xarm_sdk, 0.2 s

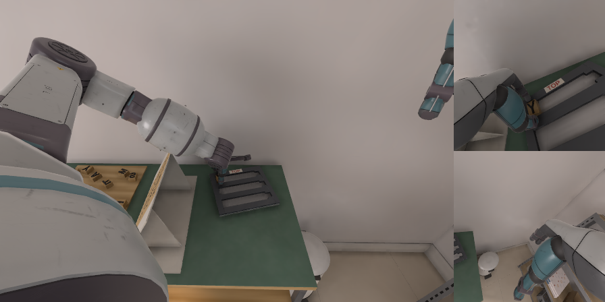R 597 76 1374, 0 0 -100, 100 0 0, 119, tips 21 -14 152, 30 130 154, 6 130 155. L 562 580 864, 0 4 -100, -46 -89 -3, 25, tips 22 -26 153, 23 -89 155, 9 -55 79. Base. Camera 154 65 1493, 53 60 -60, 75 -66 0
right.set_servo_cartesian([596.9, 75.9, 1373.6, 179.9, 0.2, 90.0])
right.set_gripper_position(850)
right.move_thumb(21.3, -13.6, 151.9)
right.move_index(29.9, 129.6, 153.6)
right.move_middle(5.7, 130.3, 154.5)
left.set_servo_cartesian([562.0, 579.5, 864.2, -178.1, 0.7, -27.6])
left.set_gripper_position(181)
left.move_thumb(22.3, -26.3, 152.9)
left.move_index(22.7, -88.6, 154.9)
left.move_middle(8.5, -55.4, 79.0)
base.move(0.0, 0.0, 0.0)

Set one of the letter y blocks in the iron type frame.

left.set_servo_cartesian([562.1, 579.5, 864.4, -178.1, 0.7, -27.6])
left.set_gripper_position(209)
left.move_thumb(22.3, -23.6, 152.9)
left.move_index(21.8, -92.2, 154.9)
left.move_middle(8.5, -53.8, 87.9)
base.move(0.0, 0.1, 0.0)
